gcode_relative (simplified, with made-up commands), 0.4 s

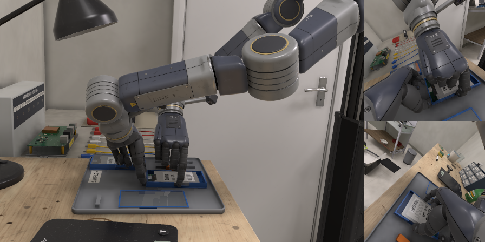R 447 137 921, 0 3 -100, 4 100 3, 44, tips 20 6 124, 17 85 126, 6 45 63, -10 43 56, -22 42 51. L 521 133 921, -33 -1 -94, 3 100 -2, 25, tips 11 -19 124, 14 -75 125, 6 -44 74, -10 -41 66, -21 -39 60. Base. Camera 578 915 1224, -17 -96 -22, -99 16 6

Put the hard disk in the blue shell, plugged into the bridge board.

T1 G91 G1 X4.1 Y-0.3 Z-0.1 A0.0 B0.0 C0.0 S28.4
T1 M100 (thumb) 0.9 -0.3 -0.1
T2 G91 G1 X-2.5 Y0.2 Z-0.7 A0.0 B0.0 C0.0 S24.2
T2 M100 (thumb) 5.3 0.3 0.9
T2 M100 (index) 0.6 1.9 0.8
